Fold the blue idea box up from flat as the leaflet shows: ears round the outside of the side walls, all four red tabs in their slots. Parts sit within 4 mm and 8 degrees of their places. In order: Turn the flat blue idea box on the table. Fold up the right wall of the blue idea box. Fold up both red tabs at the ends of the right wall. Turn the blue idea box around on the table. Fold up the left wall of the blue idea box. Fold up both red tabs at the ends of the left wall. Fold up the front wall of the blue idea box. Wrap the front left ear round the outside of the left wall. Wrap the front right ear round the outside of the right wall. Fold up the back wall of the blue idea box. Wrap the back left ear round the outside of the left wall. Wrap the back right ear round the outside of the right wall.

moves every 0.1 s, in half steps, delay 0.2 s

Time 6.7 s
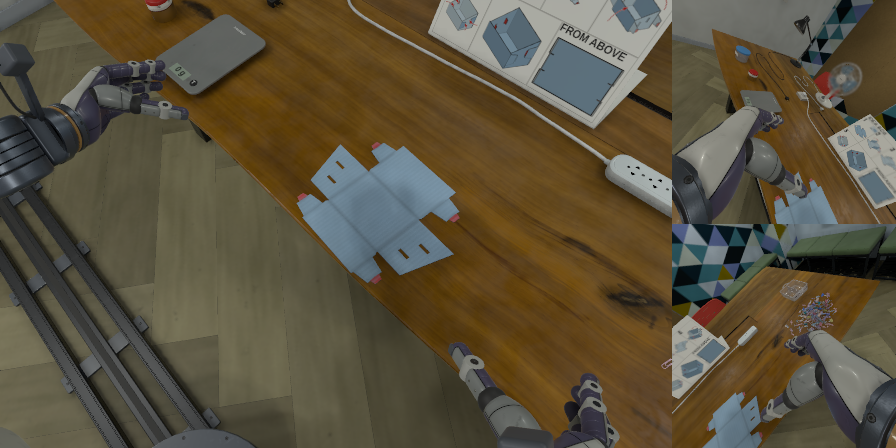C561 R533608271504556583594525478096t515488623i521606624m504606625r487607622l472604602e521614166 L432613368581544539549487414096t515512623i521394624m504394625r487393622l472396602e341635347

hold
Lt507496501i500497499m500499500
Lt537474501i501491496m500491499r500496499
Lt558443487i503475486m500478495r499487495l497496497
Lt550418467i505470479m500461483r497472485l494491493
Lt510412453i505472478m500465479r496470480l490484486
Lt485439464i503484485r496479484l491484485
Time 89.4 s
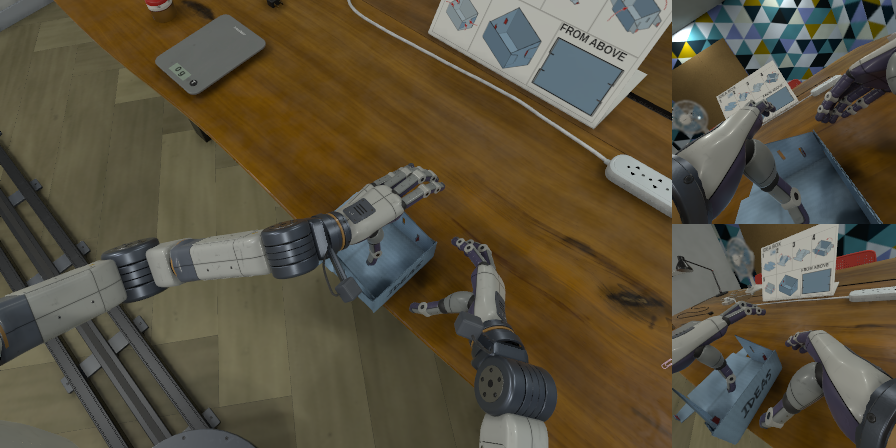C561 R526673321442560555562489578096t515482620i521610622m504612622r487613619l472607600e523654195 L515671344551583522435554446096t514537605i521370607m504369608r487370604l470376585e398678330

R500502500
hold
R498496500502502496500t500496497i500508495m500508495r500508495l500506495 L492500504500502498500t500495506i500508507m500509507r500508507l502508508
R494480508504510486500t501487492i500518486m500515488r500514489l498515486 L470496512498506494500t500488510i500512510m500512510r500512510l502511511
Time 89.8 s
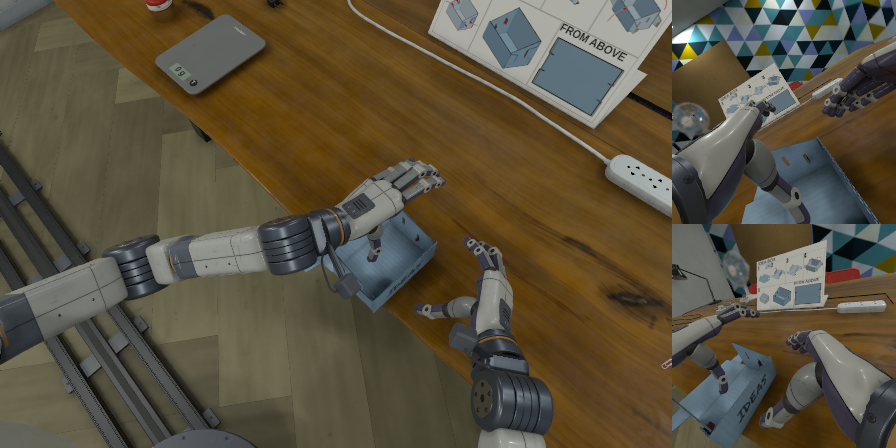C561 R528671320447561559565484574096t515482620i521611621m504612622r487613619l472608600e523652192 L515669344551583522436554446096t515537606i521370607m504369608r487370604l470376585e399677331

R488464516506514474500t500483488m500514489 L446494520496508492500i500513510m500512510r500511509l502512511
R482454520508514468500t497487490m500511491 L434492522496508490500t500491507i500513509m500512509r500511508l500511509
R484456518508516468500t500495494r500506495 L434492522496510490500t500494504i500513508m500513508r500511507l500514509
R488458518508518468500t501498497l499504496 L438494522496510490500i500513507m500513506r500512507l500512507e418500526
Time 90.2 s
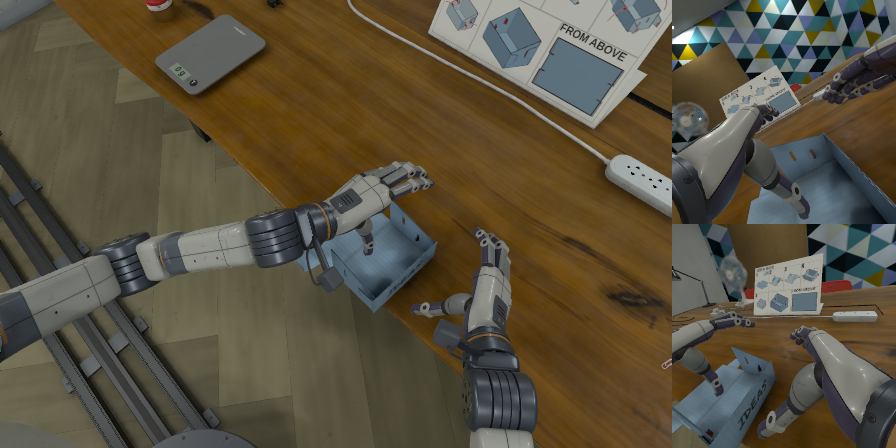C561 R527667322457564564567475570096t515470613i521626610m504625612r487625610l472618592e524650192 L509668346555581519436556447096t515527614i521381616m504380617r487380613l472389597e392679333

R488458520506518468500 L438494522496510490500t500496502i500515504m500513503r500512504e418494524
R486462524502516468500l499504496 L436492522496510490500t500494503i500512502m500512501r500512502e416492518
R482466528498514468500l499503496 L436494522494510488500t500491504i500506500m500505500r500511500e414490516
R480476532492514470500e496496556 L436500518492512488500t500487505i500503500m500505500r500505500e412486512
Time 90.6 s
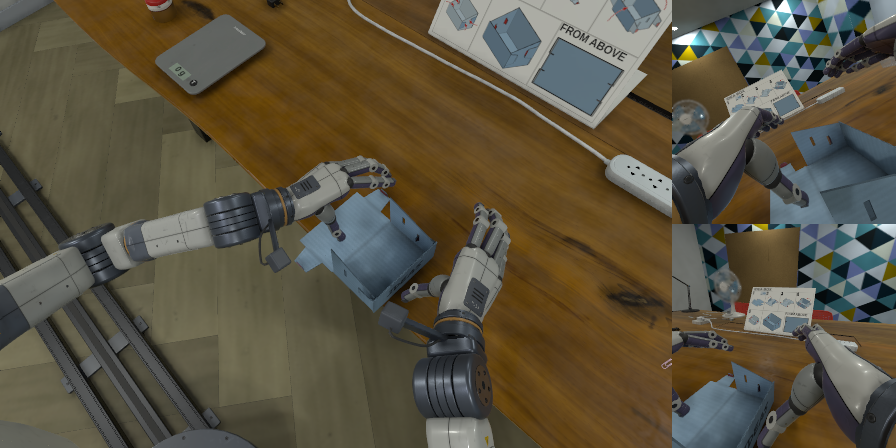C561 R525658326480568571567456560096t515464607i521629607m504630608r487630605l470622587e522655196 L496666351562577513436559450096t515520619i521398625m504396625r488394621l472403606e375679338

R478486536484514470500 L436508514490514490500t500488503r500503500e410480510
R478492540480512472500 L436516512488514490500t500490502m500503500e408474506
R476500542476512474500 L438524508486514492500t500495500
R476502540474512476500 L440526504486516492500t500499500
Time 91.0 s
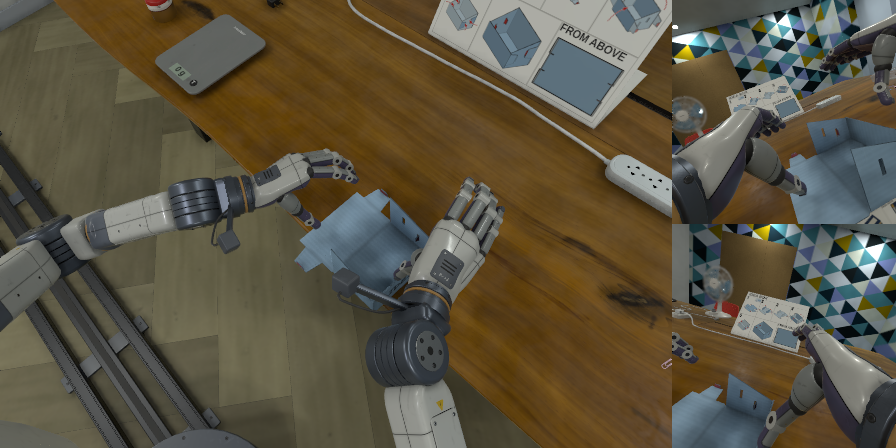C561 R522653332504574567562445557096t515464607i521629607m504630608r487630605l469625584e521654207 L483666354569572503437562453088t515507624i521405626m504404625r488404622l472404607e356676341

R478500536478510480500 L446524504486514492500t500494501i500504500m500502500
R486500520488506488500 L468514504490508494500t500499500i500499500m499500500
R496500506 L490504500t500493501i500502500m500502500
Lt500503500i500499500m499500500
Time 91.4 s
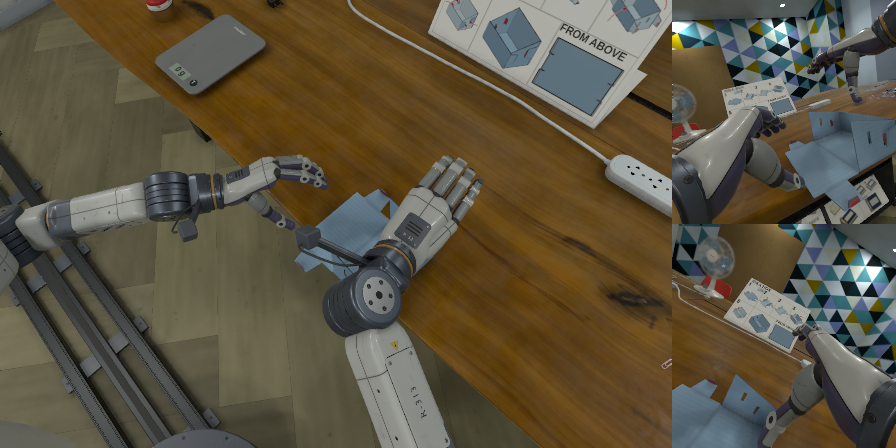C561 R518653340522582553557446561096t515464607i521629607m504630608r487630605l469625583e519649223 L470670355573568489436561453081t515502625i521407626m504406625r488405622l472404607e338668343

Lt500497500i500503500m500502500
R496510502 L498504502t500492500i500505500m500503500
R486538506 L494518500500502500500t500488501i500506501
R480562510498502500500e486528508 L490528496t500505499i500496500m500498500
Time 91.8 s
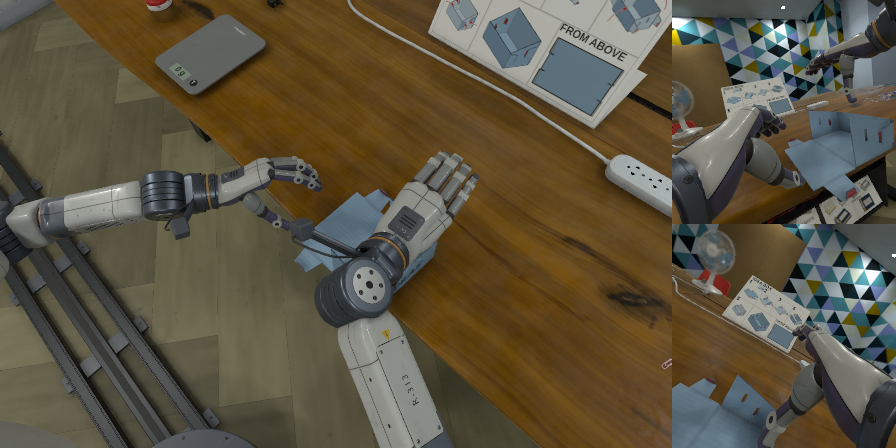C561 R517653341524583551557445562096t515464607i521629607m504630608r487630605l469625583e518649225 L469671355573567487436561453077t515500625i521408626m504407625r488405622l472404607e337667343

R484568508e486530504 L494530496
R490564504e488530498 L500528498
R496562502e490532494 L506524498
R500556500e490530492 L508520498t500501500
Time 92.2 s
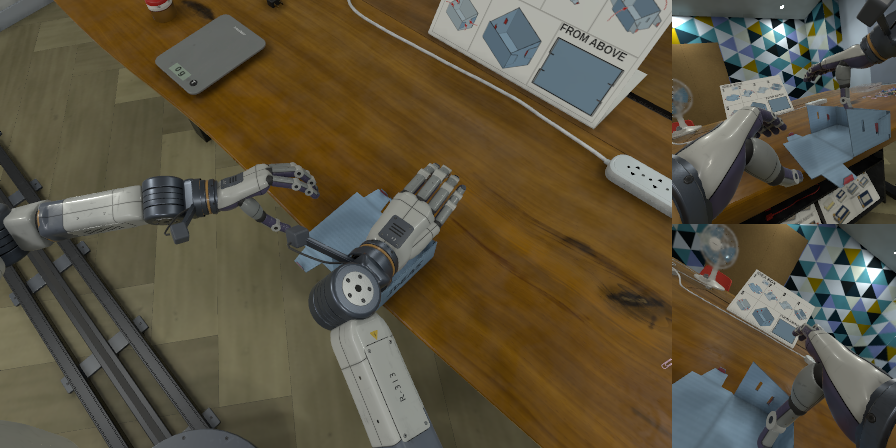C561 R514663343525583550557446562096t515464607i521629607m504630608r487630605l469625583e516654226 L467675355573567486436561453075t515497625i521407626m504407625r488405622l472404607e335667342

R500546500e492522494 L508518500
R500532500e494514496 L508518500
R500526500e496512496 L510520500
R500522500e496510496 L508518500
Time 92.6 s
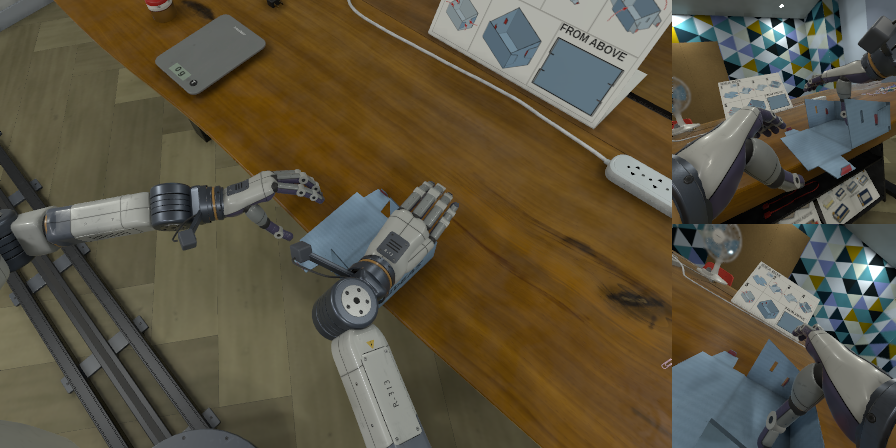C561 R514675343524583550557446562096t515464607i521629607m504630608r487630605l469625583e514660224 L469680354573567486436561454080t515501625i521406626m504406625r488405622l472404607e336670341

R500516500 L506508500
L502504500
hold
Rt499499499
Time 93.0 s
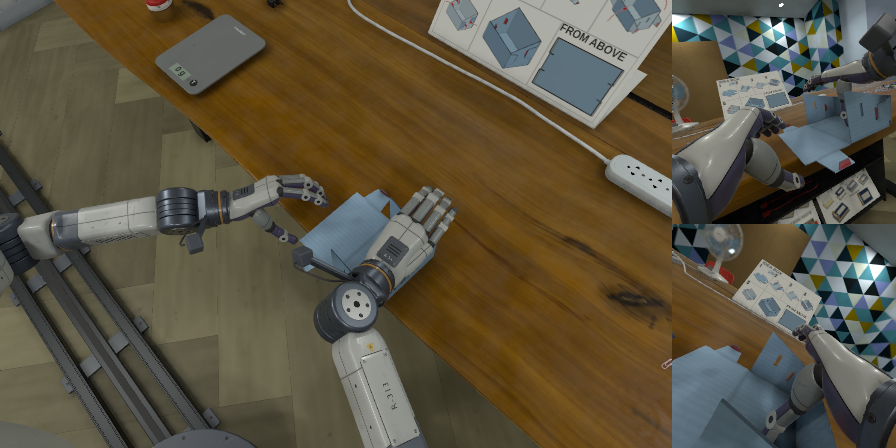C561 R514678343524583550557446562096t516464606i521629607m504630608r487630605l469625583e513661224 L470683354573567486436561454080t515501625i521406626m504406625r488405622l472404607e338672340

L500500500500502500500
hold
R500516500 L508500498
R500518500 L518500492
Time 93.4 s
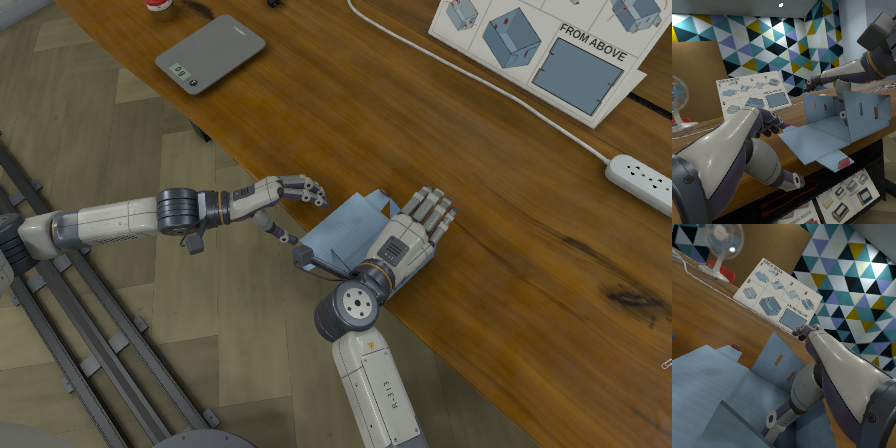C561 R514678343523584550558447562096t515464606i521629607m504630608r487630605l469625583e514661224 L470683354573567486436561454080t515501625i521406626m504406625r488405622l472404607e338671340

R502522500 L526500488
R502526500 L526500488
L522486492494494502500
R500526500 L514466496484486502500
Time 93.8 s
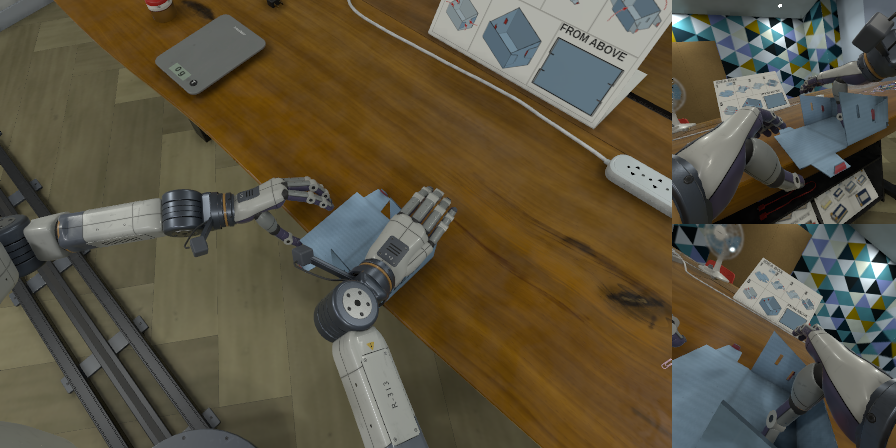C561 R514678343523584550558447562096t515464606i521629607m504630608r487630605l469625583e513661224 L473683352573567486435561454080t515501625i521406626m504406625r488405622l472404607e341674340

L510458500476482502500
Rt499498500 L510462500472480502500
L512470500470480502500t501498500
L514476498470482502500
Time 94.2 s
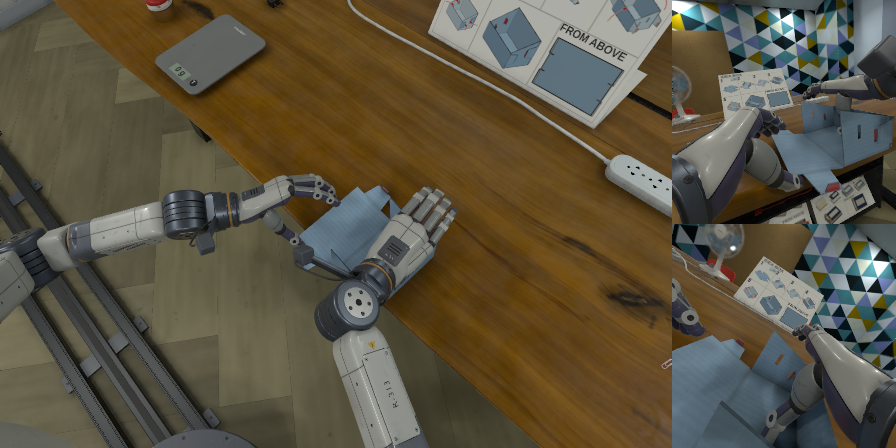C561 R514678343523584549558448563096t515465606i521629607m504630608r487630605l469625583e513661224 L476677351573566485439555443081t514502624i521406626m504406625r488405622l472404607e346680336

Rt497498499 L516482494468484502500
Rt498498498 L518486490468486504500t502497500
Rt499498498 L520494490466488504500
L522500488466492506500
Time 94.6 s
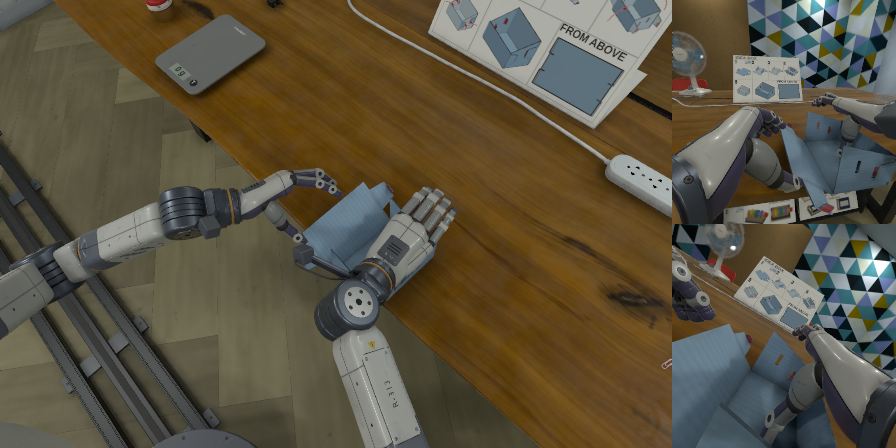C561 R514678343522584549558448563096t515464607i521629607m504630608r487630605l469625583e513661224 L478672350575563480447539425081t514502624i521406626m504406625r488405622l472404607e354686332

Rt497497497 L522506486466500508500
L522510486468506508500
Rt496497497 L520516484472514508500t502500501
Rt498497497 L518516480478524508500
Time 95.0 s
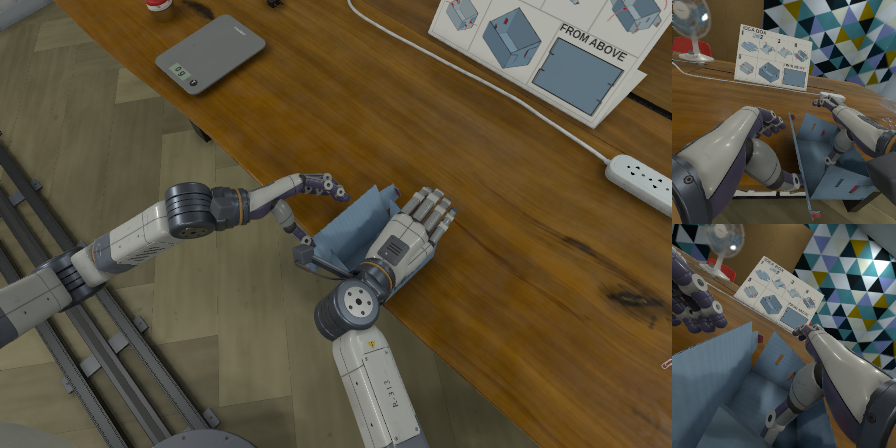C561 R514678343522584549558448563096t515464607i521629607m504630608r487630605l469625583e513661224 L482671346573560469449517415078t514499624i521406626m504406625r488405622l472404607e362688331

Rt499497497 L514514474486530506500t502503501
Rt499497497 L510508472494532504500t502503500
Rt499496497 L506504480498524502500
Lt501503499
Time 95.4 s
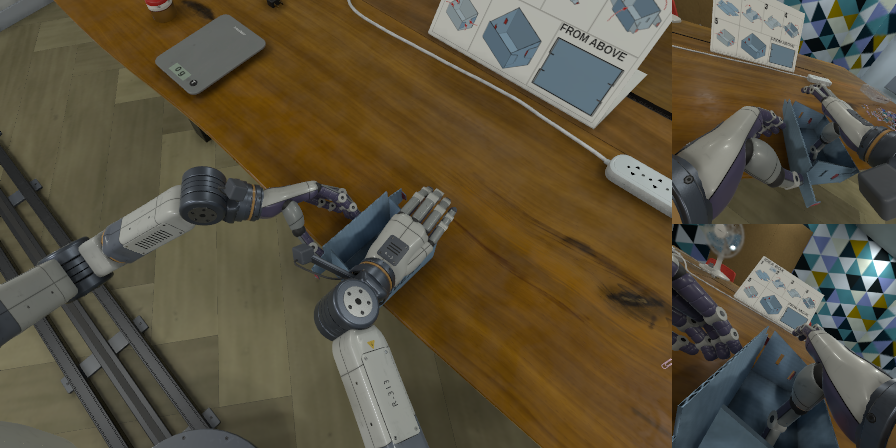C561 R514678343523584549558448563096t514464605i521629607m504630608r487630605l469625583e513661224 L485673341563558448436501423078t515499625i521406626m504406625r488405622l472404607e366685334

Rt499496496 Lt499497500i500503500m500501500
Rt497496496 Lt499490501i500507501m500503500
Rt498496496 Lt499500500i500501500m500499500
L498502492500496500500t499503499m500499500
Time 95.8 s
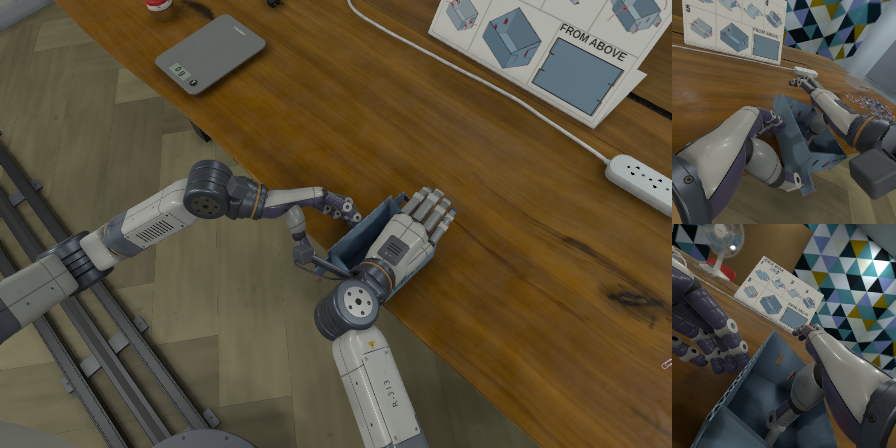C561 R514678343523584549558448563096t515464606i521629607m504630608r487630605l469625583e513661224 L485673338557558441428500430081t516501625i521405625m504406625r488405622l472404607e366683336

L496502480500488500500
Rt499495496 L498502476500480500500i501500500
Rt500495496 L506502480500472500500t500501500
L514502488500470500500
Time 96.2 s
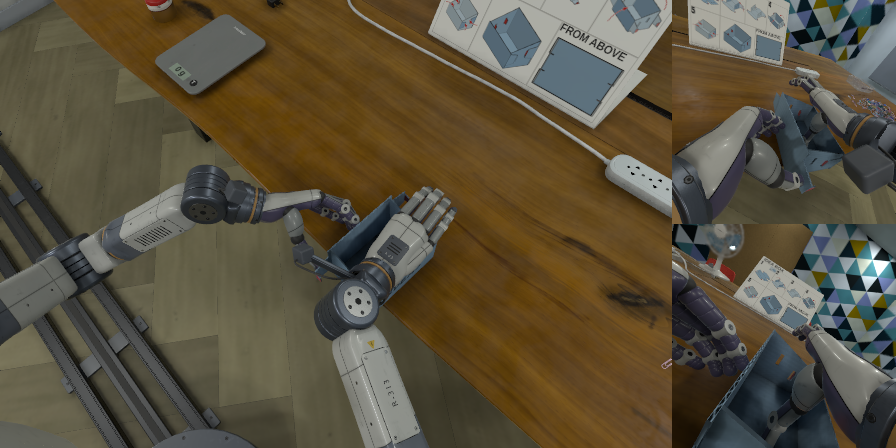C561 R514678343523584549558448563096t514464605i521629607m504630608r487630605l469625583e513661224 L484673336559558444431500427080t515500624i520404625m504406625r488405622l472404607e365684335

Rt500496496 L518502494500472500500i501502500e526522476
Rt500496496 L518502500500480500500e524514484
L518502506500488500500t501500500i502501500e520506490
L518502508500494500500
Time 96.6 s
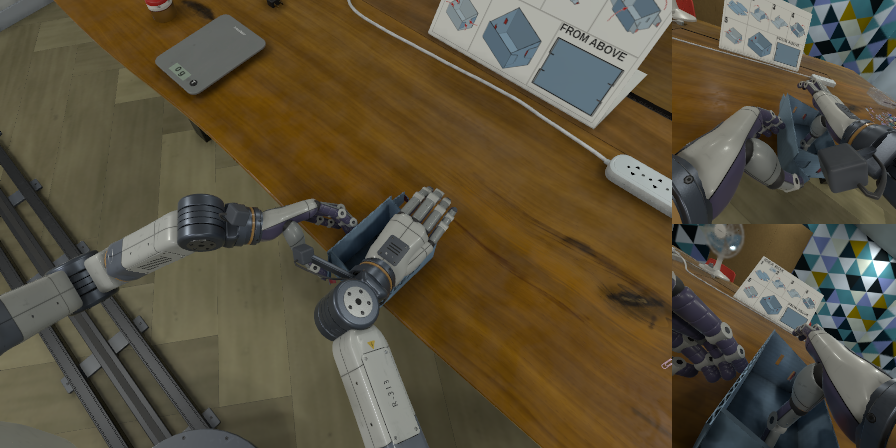C561 R514678343523584549558448563096t514463605i521629607m504630608r487630605l469625583e513661224 L486673334570558457448500415080t514501624i520406625m504406625r488405622l472404607e368690329

Rt501496496 L516502508500496500500t502499500
L512502506
Rt501495496 Lt502498501i501500500
hold
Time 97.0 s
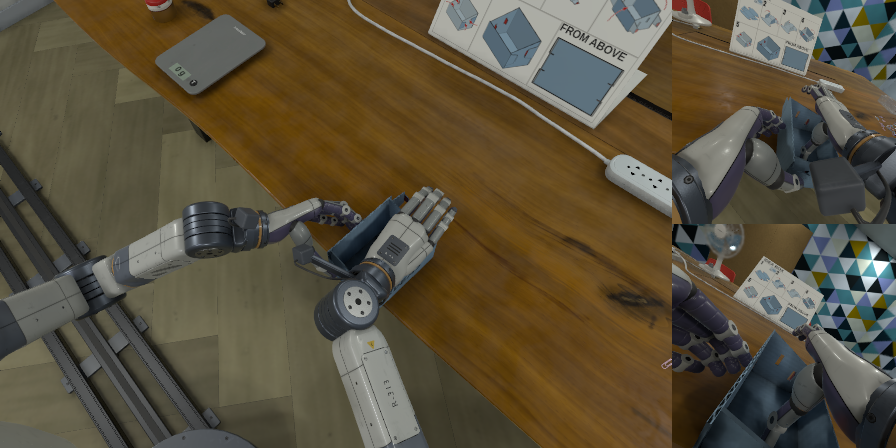C561 R514678343523584549558448563096t514463605i521629607m504630608r487630605l469625583e513661224 L489673335573558462454500411081t514502624i521406625m504406625r488405622l472404607e372690327

Lt501497501i501499500
Lt501499501i501496501m500497500r500498500l500498499
L498502504500506500500t501511498i501484498m500485499r500489499l499490494
L488504508500514500500t502518494i501479494m500483497r500485497l500490495
L482504518500522500500t500515495m500487497r500486497l500491495
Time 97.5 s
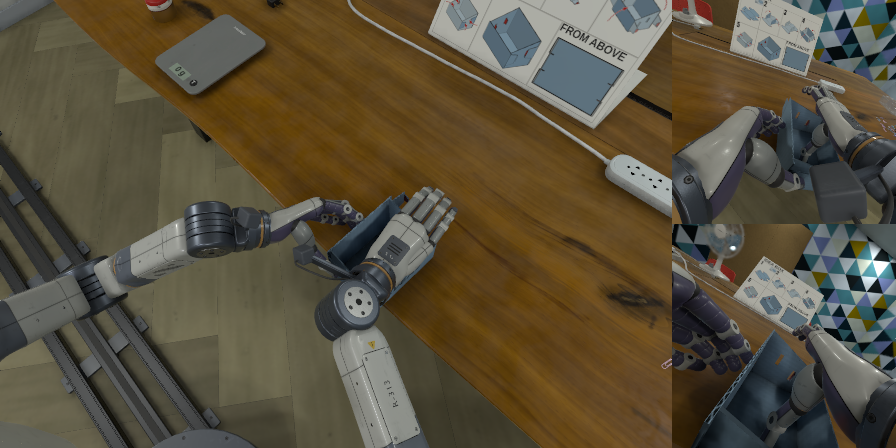C561 R514678343523584549558448563096t515463605i521629607m504630608r487630605l469625583e513661224 L489673336573557462454500411085t515503625i522403626m504404625r488403622l472403606e372690327

L482504530500528500500t499507497i499496497r500493498
L494502538500526500500t499500499l500496497
L510500538498518500500
L524502532498510500500l499497498
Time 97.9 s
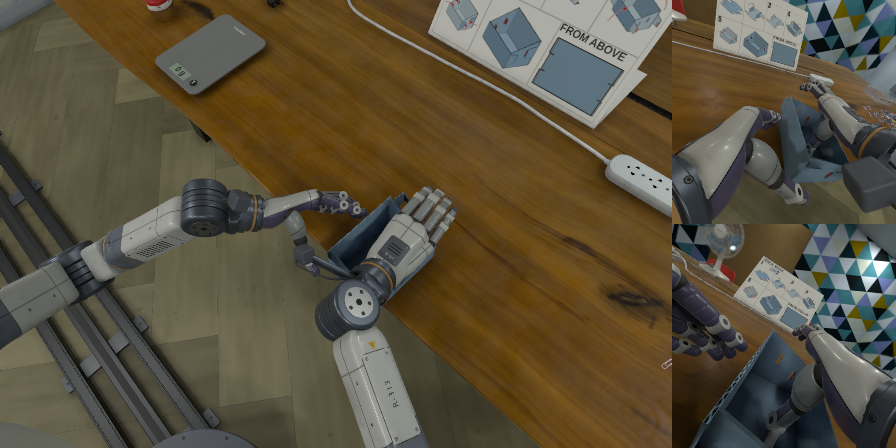C561 R514678343523584549558448563096t515463605i521629607m504630608r487630605l469625583e513661224 L485674339565558451440500420096t515519620i522389622m504388623r487388619l472393601e366686333

R500524498 L530504526500506500500
L532504524500504500500
L534504524500504500500l500499499
L534504522500504502500
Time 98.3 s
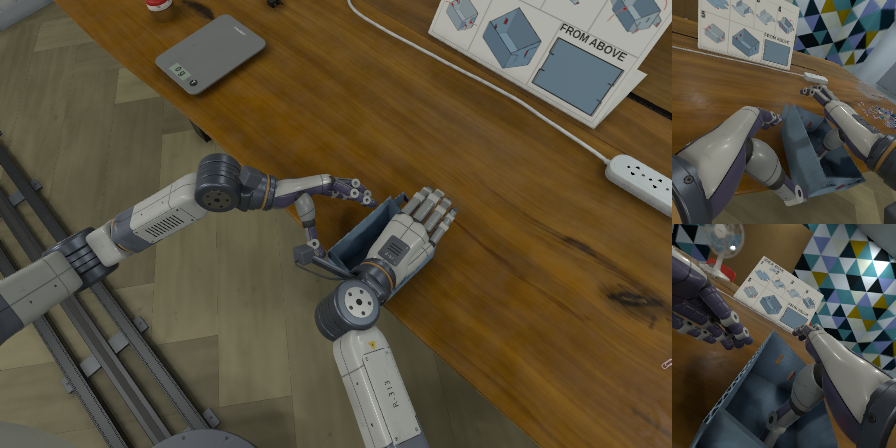C561 R514678343523584549558448563096t515463605i521629607m504630608r487630605l469625583e513661224 L490674345561557446433500425096t515517620i521391623m504388623r487388619l472391599e369682337

L534504516500506502500
L532502504500512500500l499497498
L528502492500518498500
Rt499496496 L518502490500526500500
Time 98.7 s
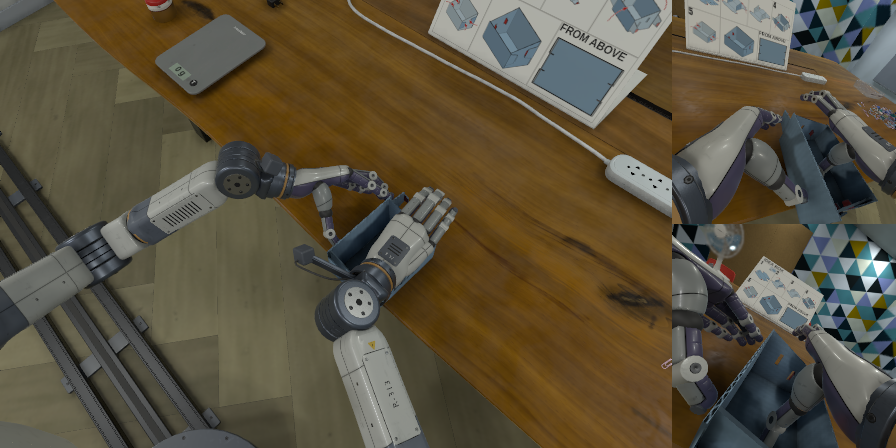C561 R514678343523584549558448563096t515463605i521629607m504630608r487630605l469625583e513661224 L497674349558558443430499429096t515517620i521391623m504388623r487388619l472393600e377679338

L506502490500532502500t500500501i501495497l501500500
L498504494500534500500i501494497l501501501
L492502498500532500500i501495496
L490502498500528500500
